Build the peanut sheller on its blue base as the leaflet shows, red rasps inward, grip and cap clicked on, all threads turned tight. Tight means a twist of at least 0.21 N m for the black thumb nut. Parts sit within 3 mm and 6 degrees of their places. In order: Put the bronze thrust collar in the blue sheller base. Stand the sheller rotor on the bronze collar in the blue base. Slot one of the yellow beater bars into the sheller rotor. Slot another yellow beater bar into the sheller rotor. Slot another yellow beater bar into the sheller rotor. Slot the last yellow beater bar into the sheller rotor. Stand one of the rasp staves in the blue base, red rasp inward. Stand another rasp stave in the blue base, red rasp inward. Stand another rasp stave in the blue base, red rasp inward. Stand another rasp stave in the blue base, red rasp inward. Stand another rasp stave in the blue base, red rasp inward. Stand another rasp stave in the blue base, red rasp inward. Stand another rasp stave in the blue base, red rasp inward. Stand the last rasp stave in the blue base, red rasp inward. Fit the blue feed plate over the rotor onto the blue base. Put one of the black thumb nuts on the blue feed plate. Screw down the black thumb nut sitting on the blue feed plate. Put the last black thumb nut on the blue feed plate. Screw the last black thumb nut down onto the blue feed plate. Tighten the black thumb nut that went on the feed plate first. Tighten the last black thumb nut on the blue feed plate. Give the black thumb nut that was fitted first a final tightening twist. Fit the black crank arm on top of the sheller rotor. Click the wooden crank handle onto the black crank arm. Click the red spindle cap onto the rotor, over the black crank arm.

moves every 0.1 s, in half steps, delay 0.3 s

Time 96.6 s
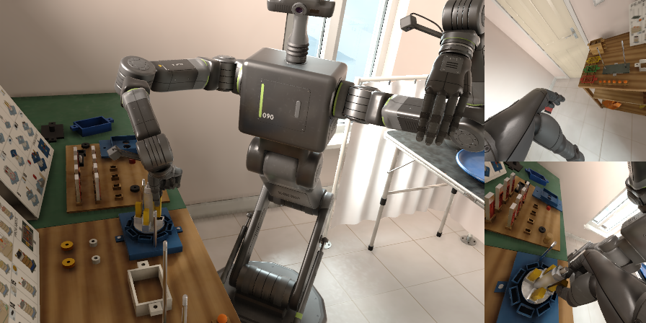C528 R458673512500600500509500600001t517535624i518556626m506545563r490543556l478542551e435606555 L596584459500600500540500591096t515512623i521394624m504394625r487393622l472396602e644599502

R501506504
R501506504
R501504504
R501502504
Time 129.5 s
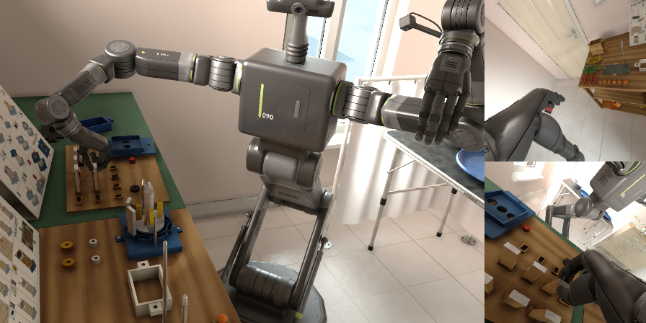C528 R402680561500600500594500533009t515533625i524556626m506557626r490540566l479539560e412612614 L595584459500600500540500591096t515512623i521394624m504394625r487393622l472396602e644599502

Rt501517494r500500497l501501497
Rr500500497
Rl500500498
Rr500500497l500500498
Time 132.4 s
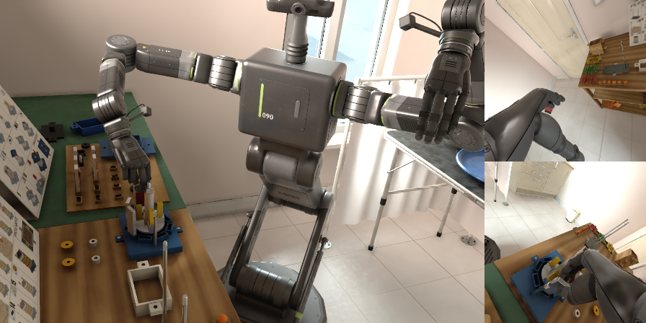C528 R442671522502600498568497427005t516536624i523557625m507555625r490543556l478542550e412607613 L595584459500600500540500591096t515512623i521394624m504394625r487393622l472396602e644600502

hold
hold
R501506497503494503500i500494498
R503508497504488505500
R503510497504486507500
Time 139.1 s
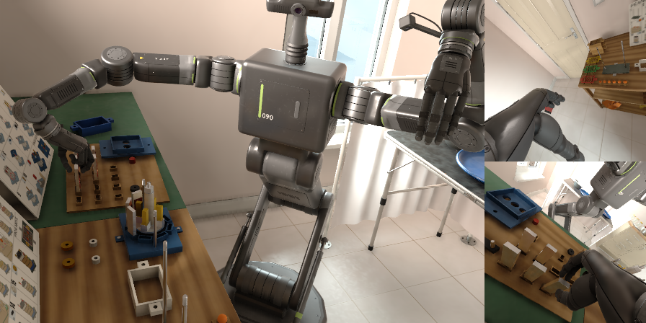C528 R389680556500600500595500533022t515528624i523565626m506565626r490540566l479539559e412613602 L595584459500600500540500591096t515512623i521394624m504394625r487393622l472396602e644600502

Rt500504500i500494500m500494500
Rt500504500i500494500m500494500
Rt500501499i500498499m500499499
Rt501508497i499496498m500497498r500500499
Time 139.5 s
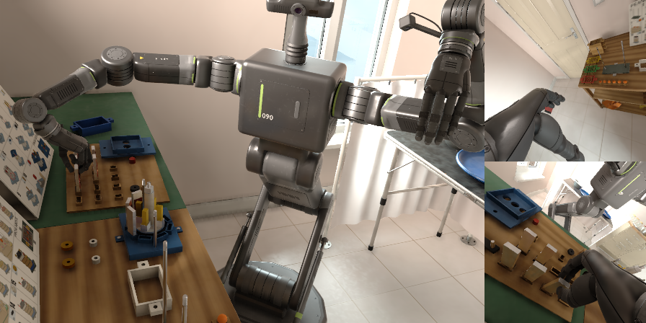C528 R389680556500600500595500533011t515533624i523559626m506559626r490540566l479539559e412613602 L595584459500600500540500591096t515512623i521394624m504394625r487393622l472396602e644600502

Rt501515495i499494497m500495496r500500497l500501498
Rt502519494i499492497m500492496l501500497
Rt502517494r500500497
Ri498492497r500500497l501501497
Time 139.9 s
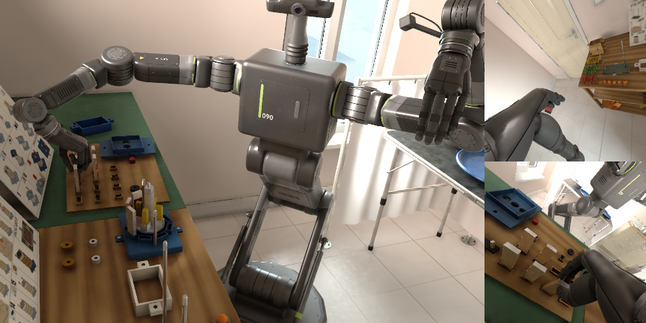C528 R389680556500600500595500533008t515534624i524556626m506556626r490540566l479539559e412613602 L595584459500600500540500591096t515512623i521394624m504394625r487393622l472396602e644600502

Rm499492496l500500498
Rr500500497l500500498
Rr500500497l500500498
hold
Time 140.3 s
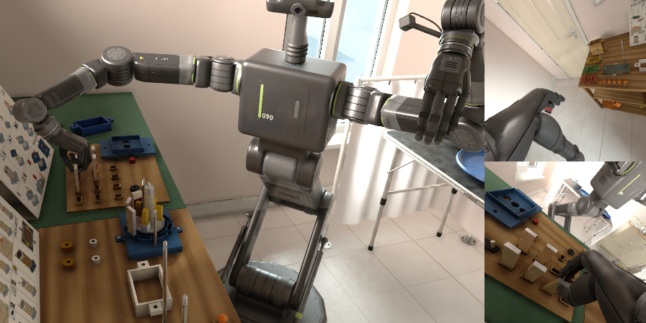C528 R389680556500600500595500533005t515536624i524555625m507556625r490540562l479539556e412613602 L595584459500600500540500591096t515512623i521394624m504394625r487393622l472396602e644600502

R503492501
R503488501r499501498l500501498
R501482502
R502476499
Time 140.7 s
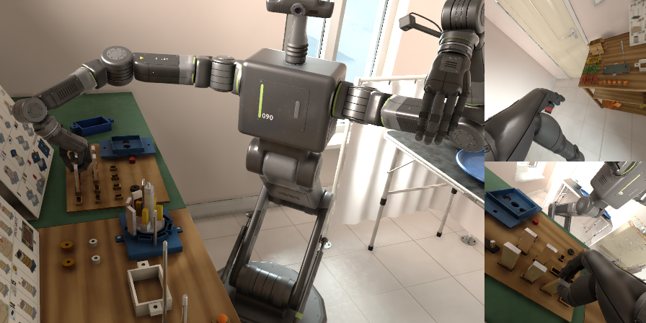C528 R389680556500600500595500533005t515536624i524556625m507556625r491540559l479539553e412613602 L595584459500600500540500591096t515512623i521394624m504394625r487393622l472396602e644600502

R505464490500506500500
R511450477500516500500r500502499l500501499e501480496
R524438447500534500500e505472490
R539434421500552500500
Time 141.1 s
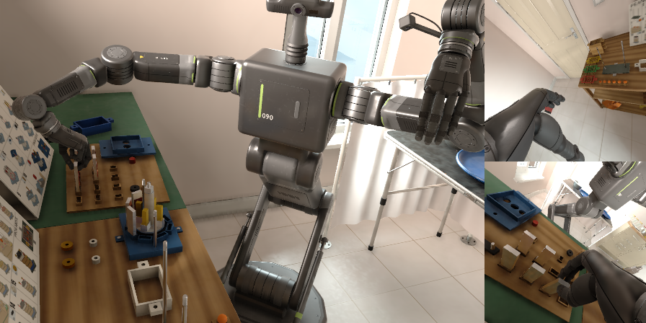C528 R389677556500600500595500533005t515536624i524556625m507556625r490541557l479540551e412612602 L595584459500600500540500591096t515512623i521394624m504394625r487393622l472396602e644600502

R553434408500568500500
R566440408500578500500
R577444415497586499500
R588446424497590499500e498480558 Le500502500
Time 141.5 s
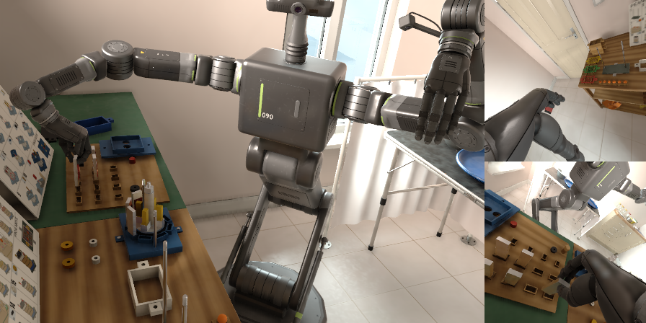C528 R393666546500600500599500511005t515536624i524556625m507556625r490543556l478541551e413608600 L595584459500600500540500591096t515512623i521394624m504394625r487393622l472396602e644599502

R597452442497592499500e499480566
R604460457497590499500
R602472476497582499500
R598480490497574499500
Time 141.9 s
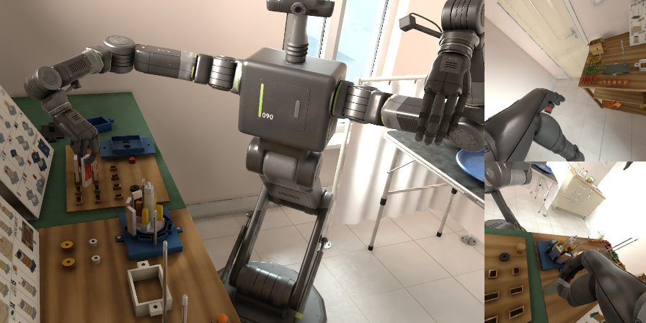C528 R408655528500600501590500456005t515536624i524556625m507556625r490543556l478541551e413604607 L595584459500600500540500591096t515512623i521394624m504394625r487393622l472396602e644599502

R593490500496568499500
R591500507496562499500
R591508514497558499500
R582520517499552498500
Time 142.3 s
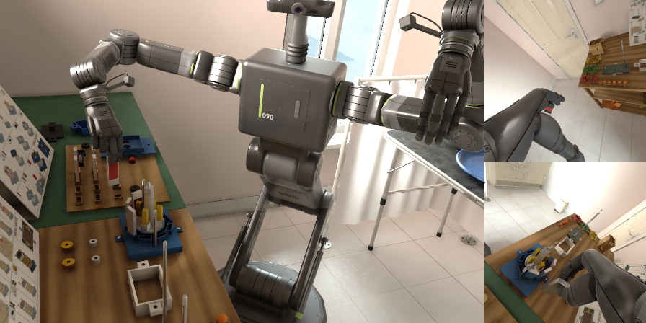C528 R428649522500600501550501414005t515536624i524556625m507556625r490543556l478541551e413602618 L596584459500600500540500591096t515512623i521394624m504394625r487393622l472396602e644600502

R567542517499544498500
R547562514497532499500
R524578509
R508576504
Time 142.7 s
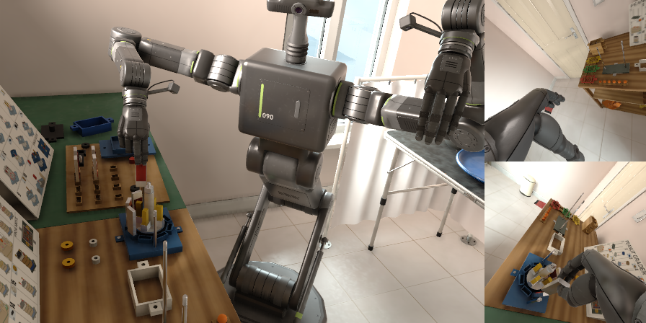C528 R446651524500600499512499401005t515536624i524556625m507556625r490543556l478541551e413602622 L596584459500600500540500591096t515512623i521394624m504394625r487393622l472396602e644600502

R499560503
R498538501e497522492
R498520501
R500508500
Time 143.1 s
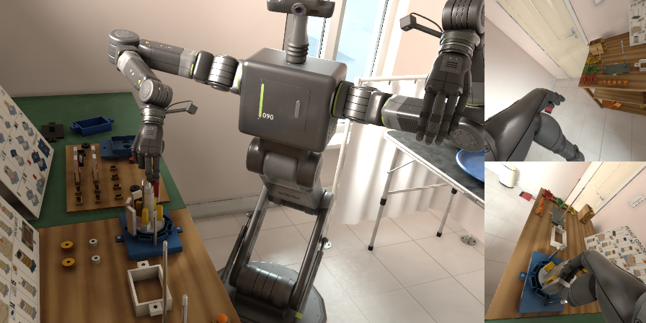C528 R452666526500600498498498400005t515536624i524556625m507556625r490543556l478541551e413604618 L596584459500600500540500591096t515512623i521394624m504394625r487393622l472396602e644600502

R500502500
R500502500
hold
hold
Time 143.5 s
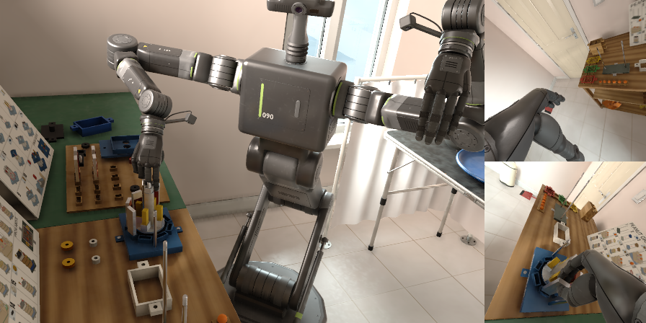C528 R452671526500600498498498400005t515536624i524556625m507556625r490543556l478541551e412607618 L596584459500600500540500591096t515512623i521394624m504394625r487393622l472396602e644599502

hold
R497502499501502497500
R496506499
R497508499
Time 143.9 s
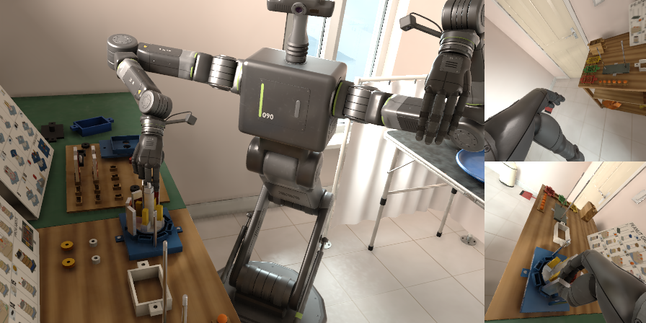C528 R452672526500600498498498400005t515536624i524556625m507556625r490543556l478541551e412607618 L596584459500600500540500591096t515512623i521394624m504394625r487393622l472396602e644599502

R497506499
R497506499
R497504497
R497504497
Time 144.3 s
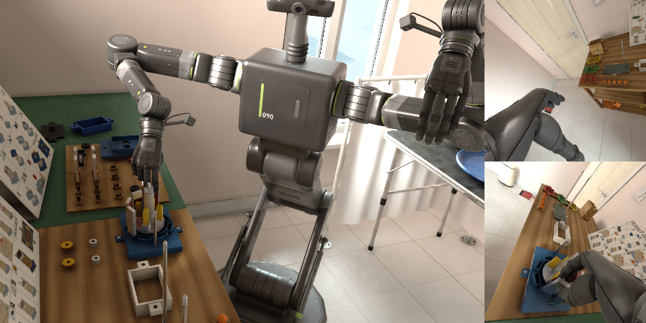C528 R452673526501600498497498400005t516536624i524556625m507556625r490543556l478541551e412608618 L596584459500600500540500591096t515512623i521394624m504394625r487393622l472396602e644599502

R499504496
R499510498
R502512499
R503512501
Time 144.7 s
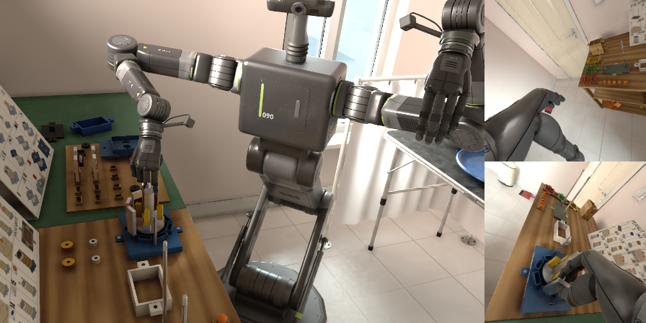C528 R451674526501600498497498400005t516536624i524556625m507555625r490543556l478541551e412608617 L596584459500600500540500591096t515512623i521394624m504394625r487393622l472396602e644599502

hold
hold
hold
R502502499
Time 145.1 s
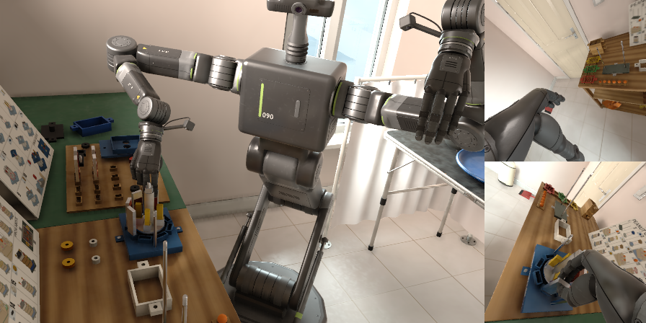C528 R451676526501600498497498400005t516535624i524556625m507555625r490543556l478541551e412609617 L595584459500600500540500591096t515512623i521394624m504394625r487393622l472396602e644599502

R501508497t501513496i499493498m499495498
Rt500504499i500498499m500498499
Rt500499500i500501500m500501500
Rt500499500i500502500m500502500
Rt500499500i500502500m500503500
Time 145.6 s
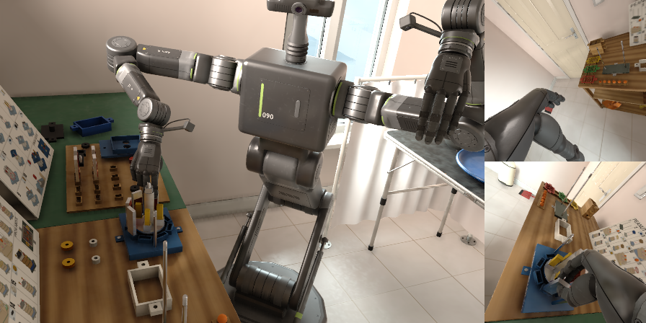C528 R451677526501600498497498400005t516535624i524556626m506555625r490543556l478541551e412609617 L596584459500600500540500591096t515512623i521394624m504394625r487393622l472396602e644599502

Rt500499500i500503500m500504500
Rt500497499i500504500m501505500
Rm501506500
R501500497m501507501
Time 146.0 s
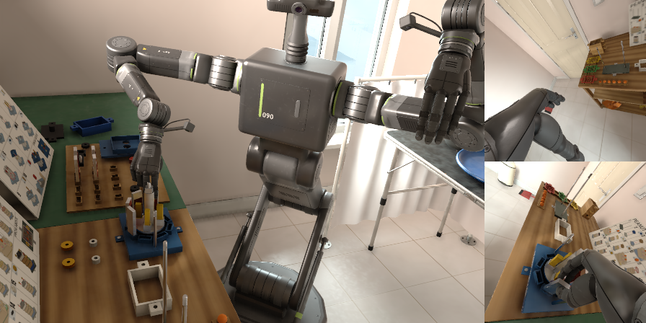C528 R451677526501600498497498400009t515532624i524557625m506555625r490543556l478541551e412609617 L596584459500600500540500591096t515512623i521394624m504394625r487393622l472396602e644599502

Rt501500500m501508501
Rt500502500m501508502
Rm501508502
R503494495m501509502
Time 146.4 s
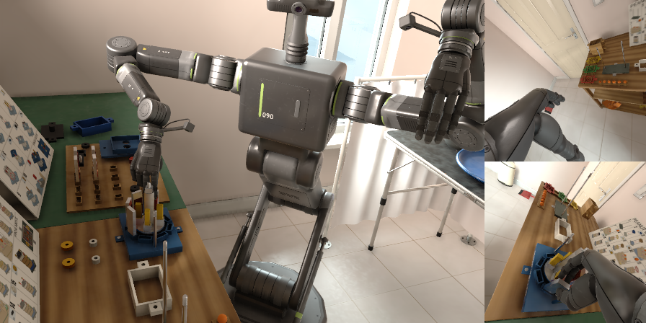C528 R451677526501600497497497400014t515530623i524560625m506557624r490543556l478541551e412609617 L595584459500600500540500591096t515512623i521394624m504394625r487393622l472396602e644599502

R501468496i499501500
R497436499501502502500m500508502
R482416515501512502500i500499500m500508502
R460418537503526501500t500497501i500504500m500510501r500499502l500499501
R433436563502544499500m500501500r500497503l500499503
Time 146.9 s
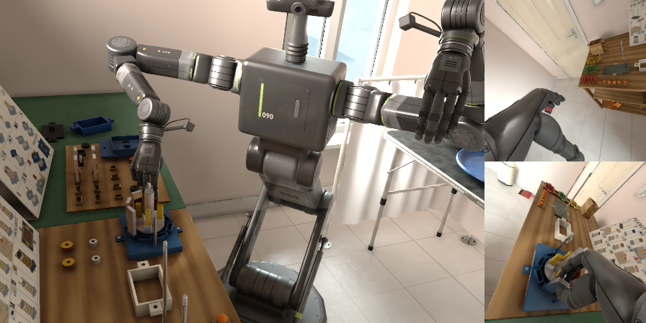C528 R451676526501600498497498400014t515532624i524561625m507560624r490543556l478541551e412609618 L595584459500600500540500591096t515512623i521394624m504394625r487393622l472396602e644599502

R413454580502556499500i500504500m500498499r500498506l501498506
R404476590502562499500t500498500r500499504l500500504
R404488590502562499500r500500503l500499503
R402502590503564501500r500500502l500500502e537556578
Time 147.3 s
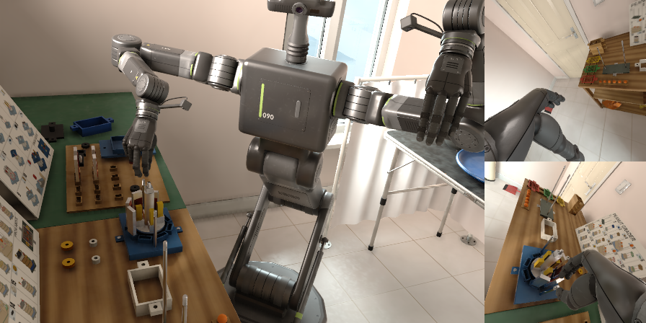C528 R444661532500600498479498402022t515530624i523564625m507570626r490541557l478541552e414610629 L596584459500600500540500592096t515512623i521394624m504394625r487393622l472396602e644599502

R401510588503564501500r500500502e537556566
R402520586503564501500r500500502l501500502e536550557
R404528585502562499500r500500502e536534551
R411538581502558499500r500500502l500500502e533528542
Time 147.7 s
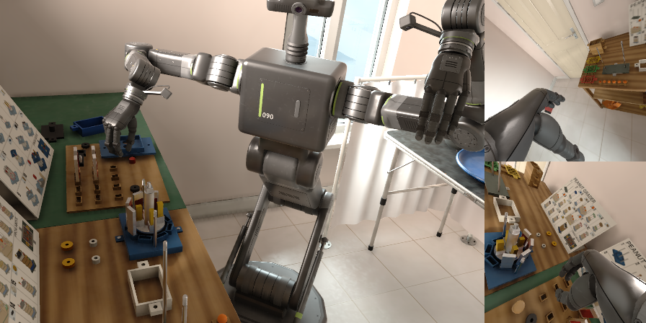C528 R424658551500600498440499420023t515528624i523565625m507566625r490540562l478539556e420620648 L596584459500600500540500591096t515512623i521394624m504394625r487393622l472396602e644600502

R423544571503550501500r500500502e527522531
R446548548503536501500l500500501
R471546527503520501500
R489532510
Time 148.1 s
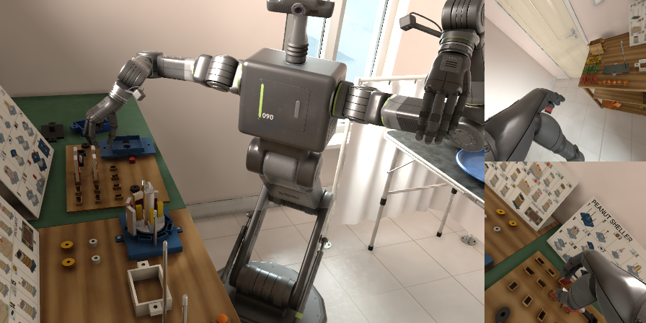C528 R405663568500600499412500452023t515528624i523565625m507566625r490540565l479539558e428628659 L596584459500600500540500591096t515512623i521394624m504394625r487393622l472396602e644600502

R496516501
R499506498
R499504498
hold
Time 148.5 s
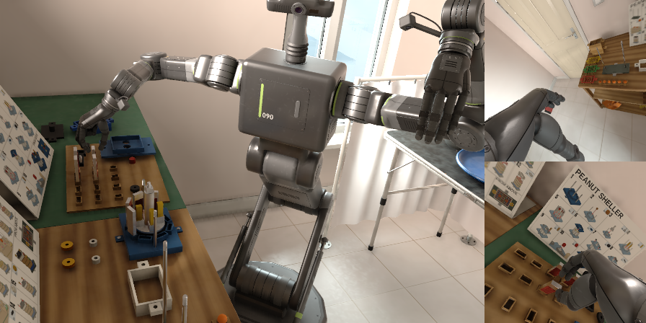C528 R398672575500600500405500468023t515528624i523565625m507566625r490540566l478539559e431630662 L595584459500600500540500591096t515512623i521394624m504394625r487393622l472396602e644600502

R500500500
hold
hold
hold
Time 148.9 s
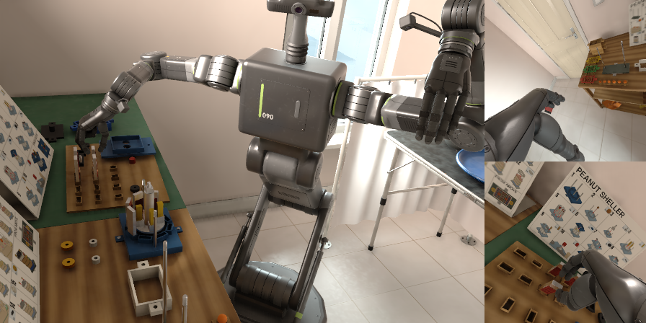C528 R398673575500600500405500468023t515528624i523565625m507566625r490540566l478539559e431630662 L595584459500600500540500591096t515512623i521394624m504394625r487393622l472396602e644600502

hold
hold
R499500496
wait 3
R499516498
R499534498
R498536501
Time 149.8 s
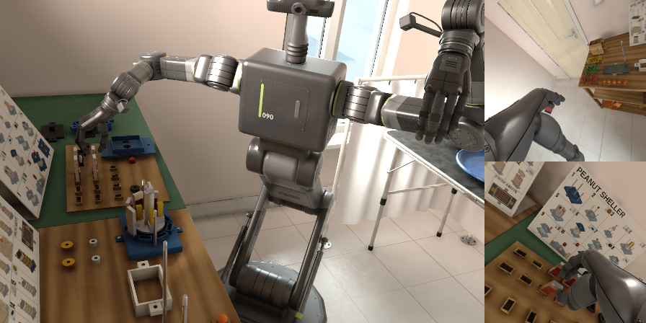C528 R398673575500600500405500468023t515528624i523565625m507566625r490540566l478539559e430630662 L596584459500600500540500591096t515512623i521394624m504394625r487393622l472396602e644600502

R500526500e502506499
hold
hold
R500500500
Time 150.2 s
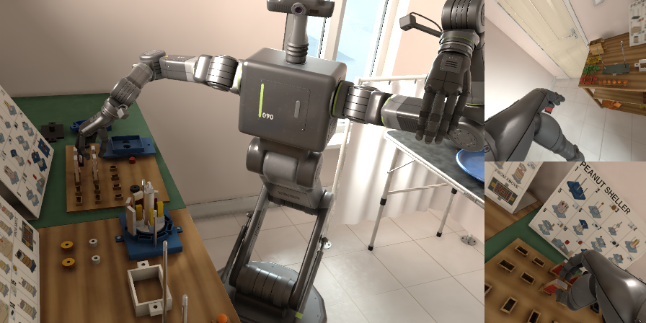C528 R397678575500600500405500468023t515528624i523565625m507566625r490540566l478539559e430629662 L596584459500600500540500591096t515512623i521394624m504394625r487393622l472396602e644600502

Rt500504500i500495500m500495500
hold
R499498498t500504500i500495500m500495500
Rt500504500i500494500m500495500
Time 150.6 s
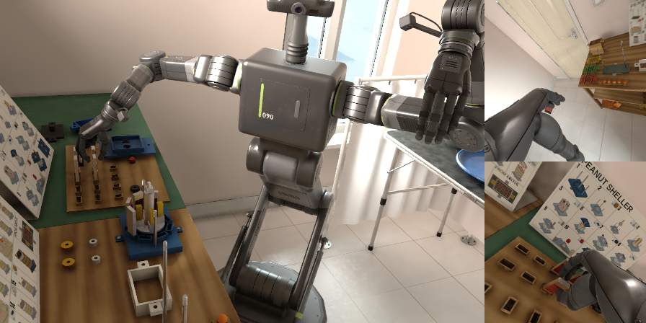C528 R397680575500600500405500468023t515528624i523565625m507566625r490540566l478539559e431630662 L596584459500600500540500591096t515512623i521394624m504394625r487393622l472396602e644600502

Rt500504500i500495500m500495500
Rt500504500i500494500m500495500
Rt500502500m500495500
Rt500501500i500498500m499499500
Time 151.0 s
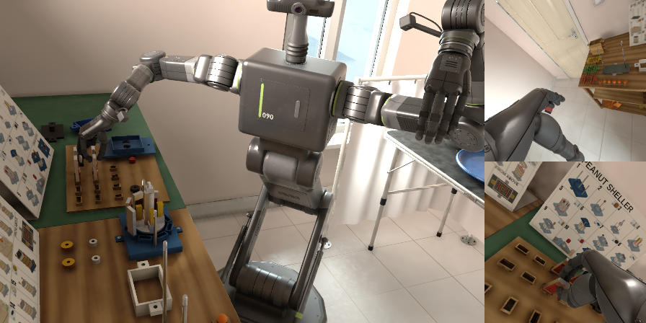C528 R397680575500600500405500468011t515533624i524558626m507559625r490540566l478539559e431630662 L596584459500600500540500591096t515512623i521394624m504394625r487393622l472396602e644600502

Rt500508497i499496498m499497498r500500499
Rt501515495i499494497m499495497r500500497l501500497
Rt502519493i498492496m500492496
Rt502517494r500500497
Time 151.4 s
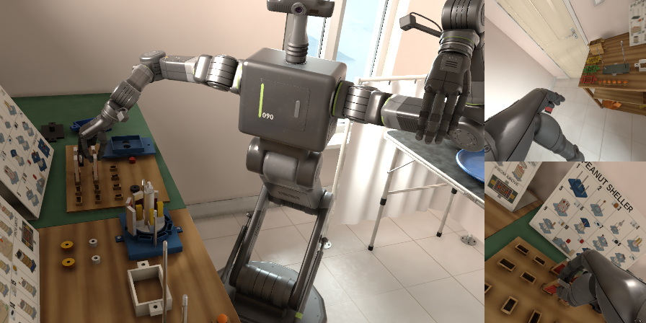C528 R397680575500600500405500468008t515533625i524556626m506556626r490540566l478539559e431630662 L596584459500600500540500591096t515512623i521394624m504394625r487393622l472396602e644600502

Ri498491497r500500497l501500498
Rm499492496l501500498
Rr500500497l500500498
Rr500500497l500500498
